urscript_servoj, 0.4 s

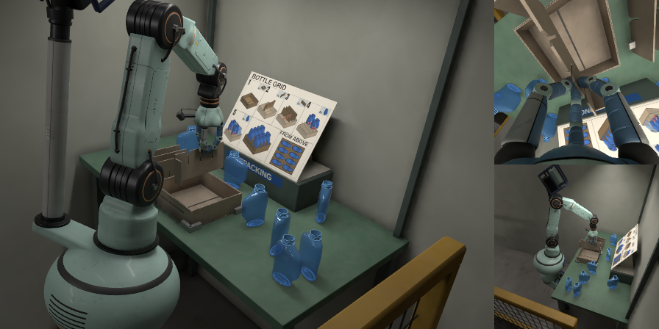R joints -4 -1 119 -1 54 -10, 359 20 207, 0 -1 -100, 97 24 0, 0, tips 0 -7 146, 9 5 147, -6 2 146. Torso joints 268. Base. Camera -808 -664 805, 82 38 -43, 46 -88 10
servoj([-0.0629, -0.0198, 2.0699, -0.0211, 0.9442, -0.1698])
rq_move(255)
set_thumb([0.000, -0.007, 0.146])
set_index([0.009, 0.005, 0.147])
set_middle([-0.006, 0.002, 0.146])
set_torso([0.268])
set_base([0.000, 0.000, 0.0000])

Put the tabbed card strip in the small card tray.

servoj([-0.0761, 0.0162, 2.1044, -0.0247, 0.8751, -0.3239])
rq_move(254)
set_thumb([0.000, 0.004, 0.139])
set_index([-0.009, -0.006, 0.135])
set_middle([0.009, -0.005, 0.136])
